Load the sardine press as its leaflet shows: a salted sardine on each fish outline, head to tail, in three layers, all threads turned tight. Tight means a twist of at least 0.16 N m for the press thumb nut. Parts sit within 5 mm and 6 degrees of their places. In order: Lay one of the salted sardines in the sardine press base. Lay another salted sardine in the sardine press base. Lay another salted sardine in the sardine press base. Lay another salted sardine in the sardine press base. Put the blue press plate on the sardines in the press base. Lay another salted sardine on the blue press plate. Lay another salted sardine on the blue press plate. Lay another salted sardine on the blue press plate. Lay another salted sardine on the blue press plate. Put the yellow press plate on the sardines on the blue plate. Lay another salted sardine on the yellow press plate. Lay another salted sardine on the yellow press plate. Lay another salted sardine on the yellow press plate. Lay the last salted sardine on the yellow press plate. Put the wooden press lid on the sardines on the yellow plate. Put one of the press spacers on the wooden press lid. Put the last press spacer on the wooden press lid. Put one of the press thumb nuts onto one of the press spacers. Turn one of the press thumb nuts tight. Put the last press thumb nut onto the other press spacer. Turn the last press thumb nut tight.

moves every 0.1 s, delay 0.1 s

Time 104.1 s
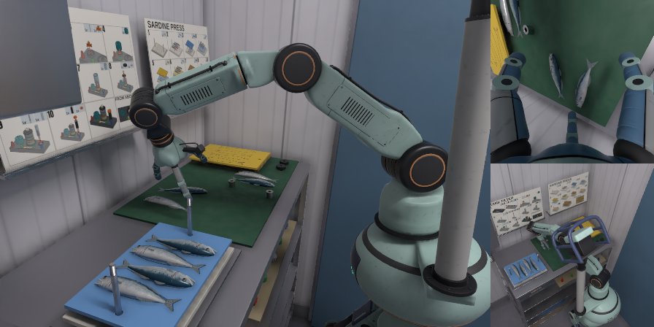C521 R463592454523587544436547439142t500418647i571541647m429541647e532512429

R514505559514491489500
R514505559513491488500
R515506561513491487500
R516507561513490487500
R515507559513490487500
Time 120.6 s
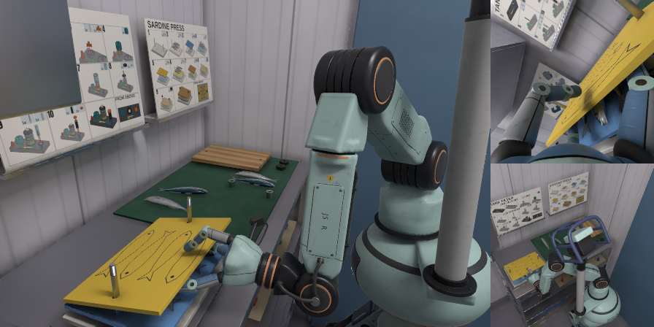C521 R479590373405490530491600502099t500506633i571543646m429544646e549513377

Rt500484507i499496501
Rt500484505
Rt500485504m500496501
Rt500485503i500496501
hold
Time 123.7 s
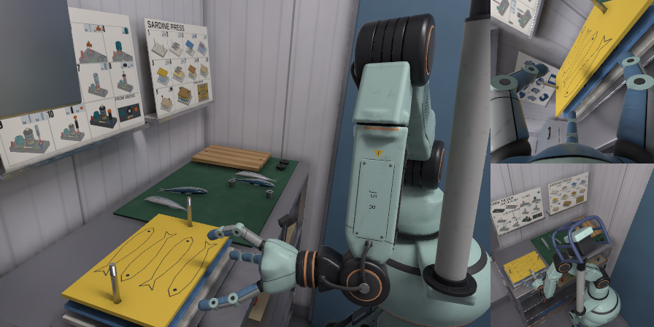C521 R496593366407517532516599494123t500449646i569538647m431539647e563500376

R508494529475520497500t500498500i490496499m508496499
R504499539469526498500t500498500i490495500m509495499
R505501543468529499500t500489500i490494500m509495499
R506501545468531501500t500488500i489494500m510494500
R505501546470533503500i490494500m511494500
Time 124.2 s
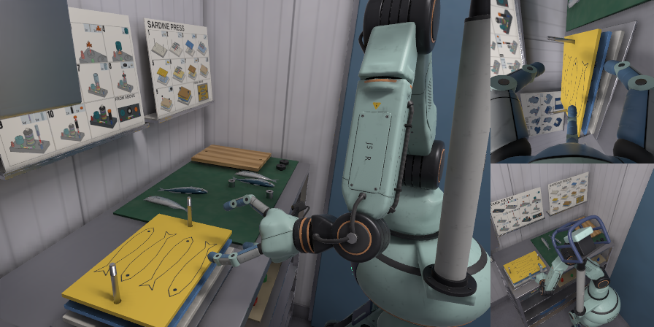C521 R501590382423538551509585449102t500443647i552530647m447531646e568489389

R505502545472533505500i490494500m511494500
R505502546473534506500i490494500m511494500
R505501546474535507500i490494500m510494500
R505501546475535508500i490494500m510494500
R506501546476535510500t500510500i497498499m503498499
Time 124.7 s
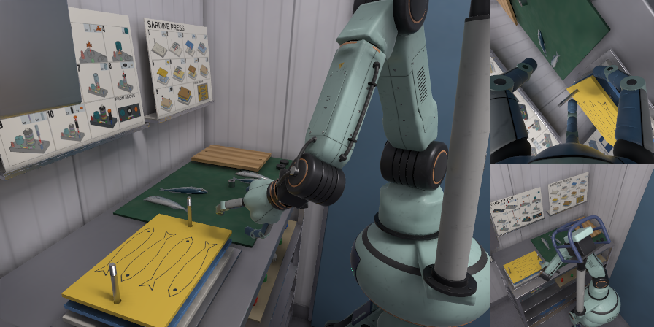C521 R505591408454564562458546422086t500434647i537522647m462522647e570481407

R506501545477535510500t500521500i489493497m511493497
R506501546478537511500t500516500i497498500m504498500
R506501546480537511500t500513500
R506501546482538511500t500512500
R506502545483539511500t500512500
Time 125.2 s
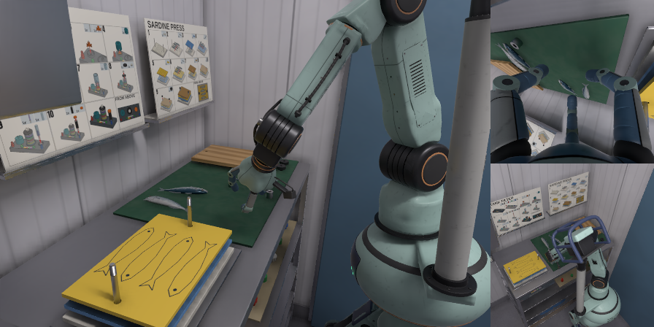C521 R508593433480583552409504458060t500452647i529516646m471517646e576477423

R507504545485539510500t500503499i497498499m503498499
R507505544487539510500t500510497i485492495m515491495
R506504544488539510500t500504500i500501500m500500501
R506504545489540510500t500507499i495498499m504497499
R507505544490541509500t500500502i508505503m492505503
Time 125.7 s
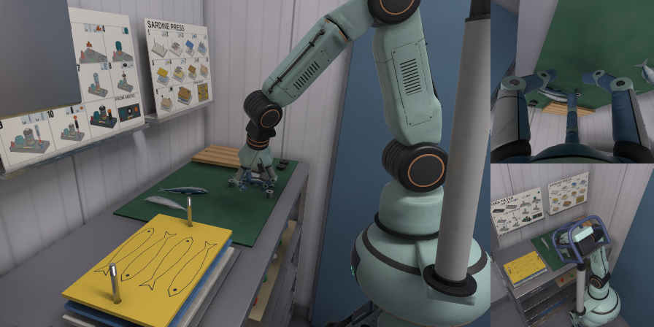C521 R512595457495594535408482534039t500466645i521512644m479512644e578476432

R508505544491541508500t500499501m495503501
R508506544491541508500
R507507544491541507500i503501500
R508507546492541506500
R508508547492541505500
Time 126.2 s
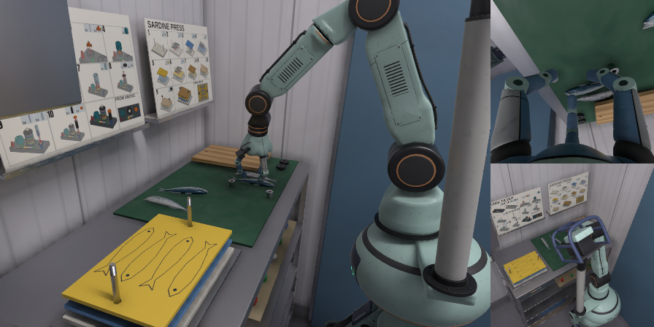C521 R516599481501599517463485592051t500466647i529517647m471517646e574479442

R508508545492538504500
R508508541493533503500
R507507534495526502500
R505506526496519502500
R503503513498510501500
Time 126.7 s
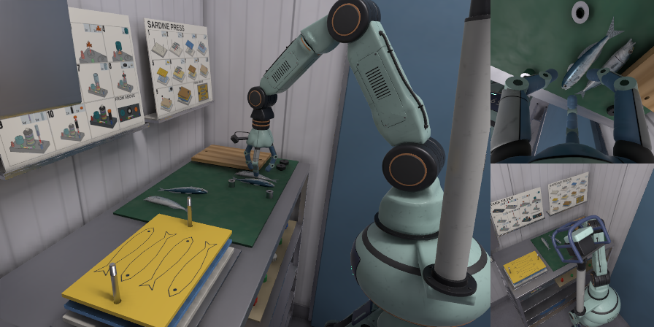C521 R520603504501600501529498596051t500466647i529517646m471517647e569485457

R501501504
hold
hold
R499513500501499500500
R498525500
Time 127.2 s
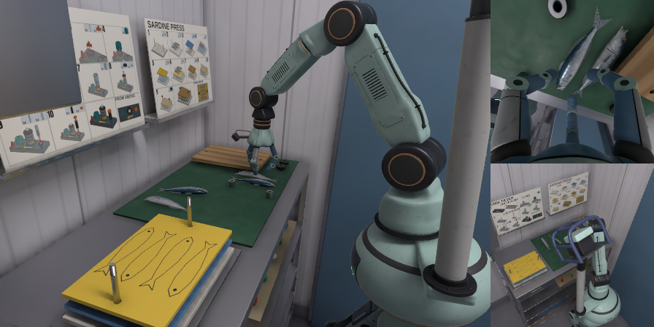C521 R521604507500600500538500593051t500466647i529517646m471517647e569486459

R498525500500499500500
R499519500
R500513500
R500509500
R500505499
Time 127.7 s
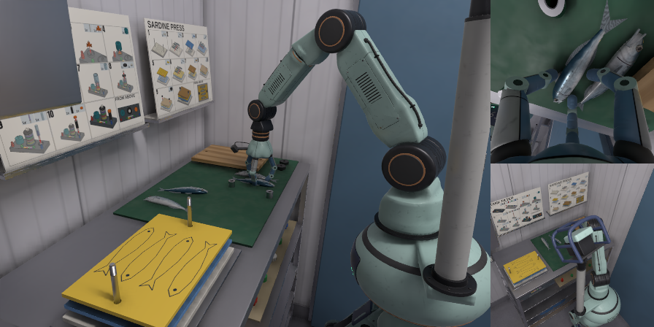C521 R520614507500600500537500593051t500466647i529517646m471517647e564491463

hold
hold
R500502500t500506500i495497500m504497500
Rt500512500i490494500m510494500
Ri490494500
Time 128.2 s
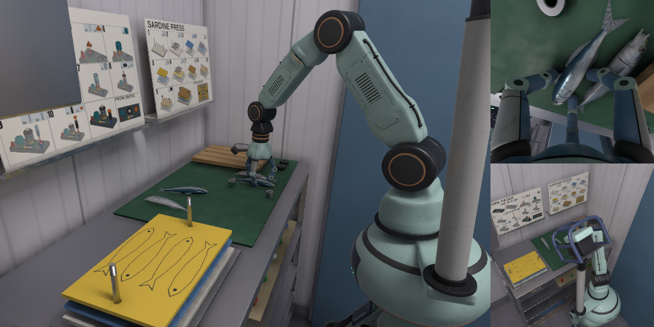C521 R520616507500600500537500593049t500467647i528516646m472517646e564491463

Rt500506499i497498500m505497500
Rt500509496i492495496m510493495
Rt500517492i483490490m521487489
Rt500523488i476486485m528483483
Rt500522489m522485486
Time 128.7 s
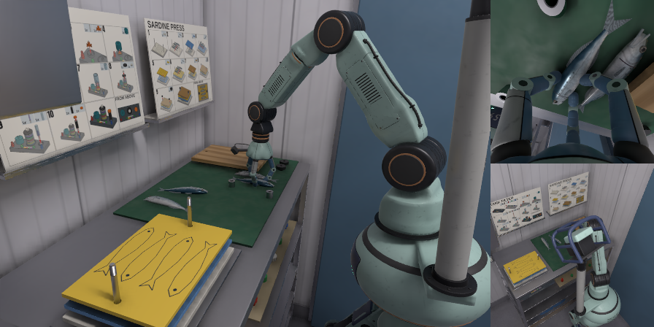C521 R520616507500600500537500593029t500473646i515511644m484514643e564491463

Rt500524489i483486488m514486490
Rt500523490i489486491m509486493
R500499501
R500487500
R499474495501497500500t500521492i492487493m506488494
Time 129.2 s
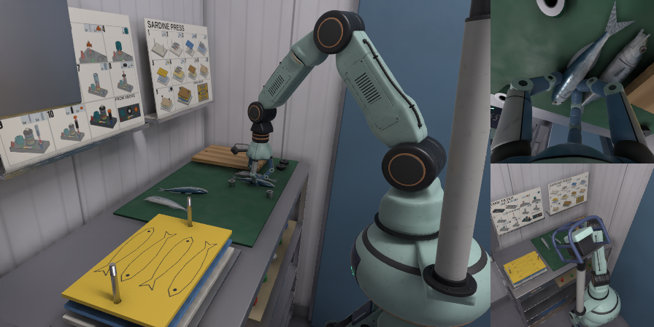C521 R520615507500600500537500593020t500474645i507512641m494513641e564491463

R495470477500486500500t500516494i496490496m502490497
R491473457500474500500
R488476447500468500500t500518493i495489495m503489496
R487476443500466499500t500520491i492488493m506488494
R487479442499465499500t500522490i490486491m508486492
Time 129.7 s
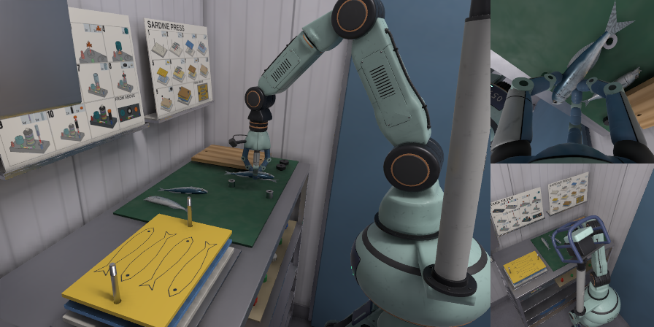C521 R516600488499600501498499600020t500474646i507512641m494513641e570483451

R487481441499464500500t500523489i489486490m509486491
R486484441499466500500m509486492
R485485439499466499500
R484487438499468499500
R484489438499471500500
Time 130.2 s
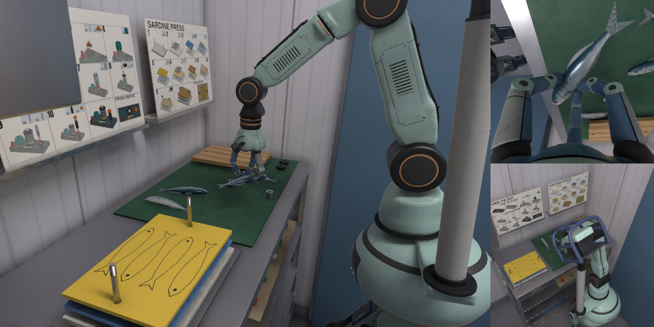C521 R510592459500600501443499582020t500474646i507512641m494513641e577477438

R483490437499475500500
R481490437499480500500
R479492438499489500500
R477494438499497500500
R474496440499506500500
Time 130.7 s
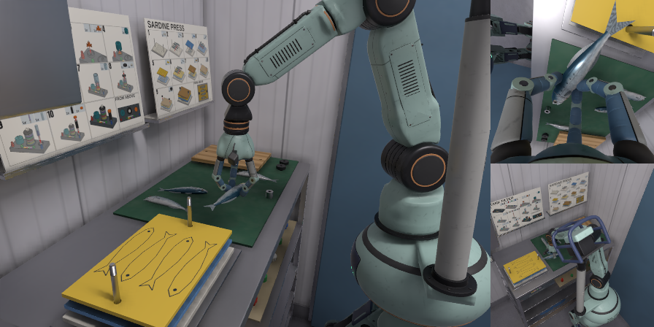C521 R499586422500600502415499552020t500474646i507512641m494513641e574477429

R470499440499510500500
R466503444499507501500
R462507447499501501500
R462512457499490500500
R463515466499481500500
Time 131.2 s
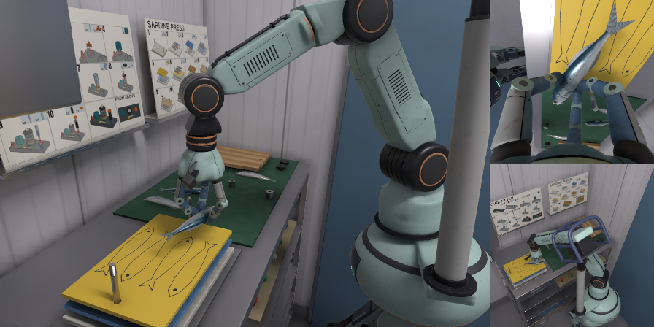C521 R482587392500600502419499558020t500475646i507512641m494513641e559486418

R471514477498479501500
R481510487498482501500
R491505495499490501500
Rt500520491i492487493m506487494
Rt500516494i496490496m502490497
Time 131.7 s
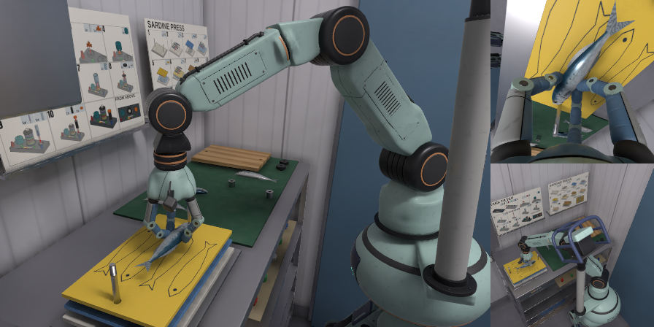C521 R471592383500600500405500533020t500475646i507512641m494513641e547496411

R500500500
R500501499500499500500
R500507498500496500500
R500514496500495500500
R500515497500496500500
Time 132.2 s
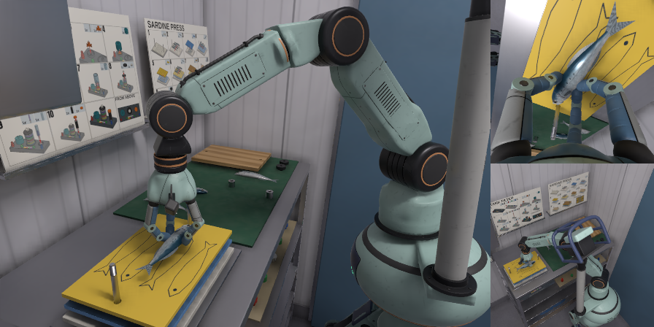C521 R471594383500600500404500529020t500474646i507512641m494513641e547496411

R500511499
R500506500
hold
R500500500
Ri497490496m501490497
Rt500516494i497491497m502492498
R500502500t500510496i502495499m497495500
